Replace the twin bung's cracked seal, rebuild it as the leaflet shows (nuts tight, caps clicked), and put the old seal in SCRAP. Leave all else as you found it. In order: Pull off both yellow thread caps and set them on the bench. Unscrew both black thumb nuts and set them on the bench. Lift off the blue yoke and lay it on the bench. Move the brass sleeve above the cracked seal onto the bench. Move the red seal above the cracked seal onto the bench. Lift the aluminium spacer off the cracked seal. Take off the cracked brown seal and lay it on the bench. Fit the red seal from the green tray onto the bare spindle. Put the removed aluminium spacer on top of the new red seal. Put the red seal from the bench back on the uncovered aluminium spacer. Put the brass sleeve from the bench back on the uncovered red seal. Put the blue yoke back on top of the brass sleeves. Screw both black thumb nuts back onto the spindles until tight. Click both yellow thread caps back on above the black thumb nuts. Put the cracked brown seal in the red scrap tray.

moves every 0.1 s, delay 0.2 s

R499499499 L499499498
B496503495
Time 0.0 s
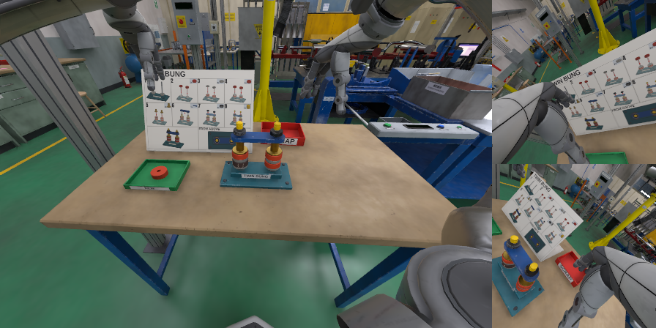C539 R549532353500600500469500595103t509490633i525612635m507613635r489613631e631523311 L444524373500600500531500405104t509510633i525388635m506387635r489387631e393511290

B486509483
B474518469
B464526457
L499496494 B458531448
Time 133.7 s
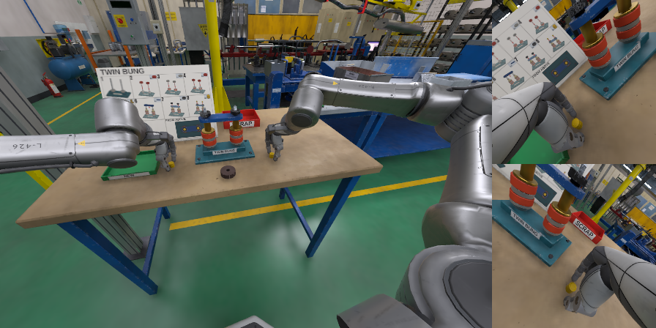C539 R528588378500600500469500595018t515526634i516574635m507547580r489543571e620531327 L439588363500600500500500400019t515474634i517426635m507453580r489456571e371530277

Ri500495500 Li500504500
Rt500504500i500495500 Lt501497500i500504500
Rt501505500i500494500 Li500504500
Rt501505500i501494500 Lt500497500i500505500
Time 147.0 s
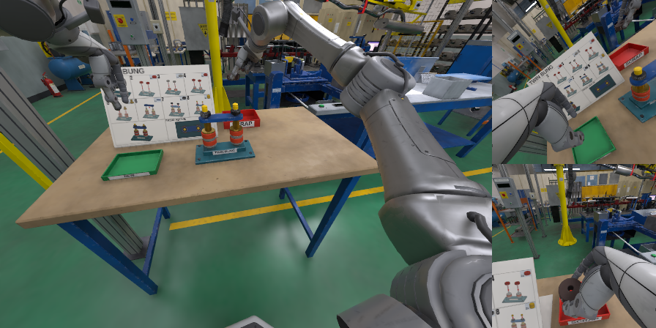C539 R492535437441580512521501598028t513517634i517575635m507549567r489547560e575524347 L425534357500600500522500402018t515473634i517425636m507453580r489457571e375502263

R501548524t501521496
R500549522t501521496
R500549521t501521496
R500544518t501521496
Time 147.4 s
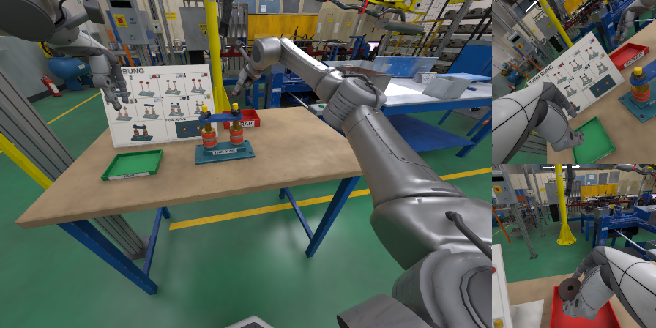C539 R492554450441580513522501598028t513517634i517575635m507549567r489547560e569534350 L425534357500600500522500402018t515473634i517425636m507453580r489457571e375502263

R500535514t501521496
R500520506t500521496
Rt500521496
R500500498t500521496
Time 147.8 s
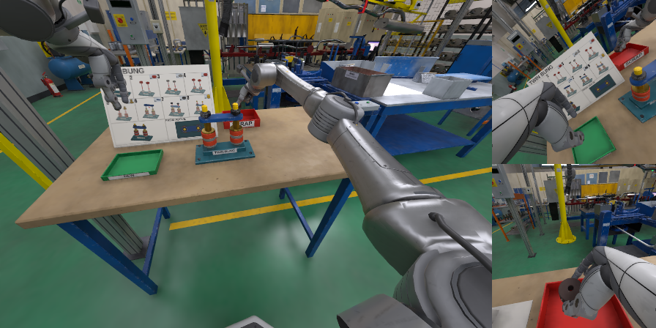C539 R492571458441580513522501598028t513517634i517575635m507549567r489547560e561545352 L425534357500600500522500402018t515473634i517425636m507453580r489457571e375502263

Rt500521496
Rt500521496
R500501498t500521496
R500511498t500521496
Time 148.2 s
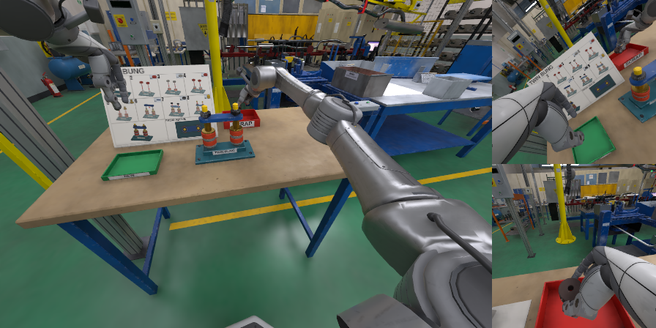C539 R492572458441580514522500597028t513517634i517575635m507549567r489547560e561545352 L425534357500600500522500402018t515473634i517425636m507453580r489457571e375502263

R500522498t500521496
R499528498t500521496
R499529498t500521496
R500521497t500521496
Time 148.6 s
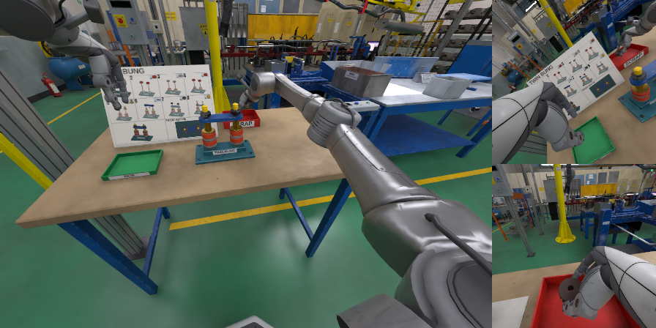C539 R492580458441580514523500597028t513517634i517575635m507549567r489547560e562550352 L425534357500600500522500402018t515473634i517425636m507453580r489457571e375502263

R501513497t500521496
R501505498t500521496
Rt500521496
Rt500521496
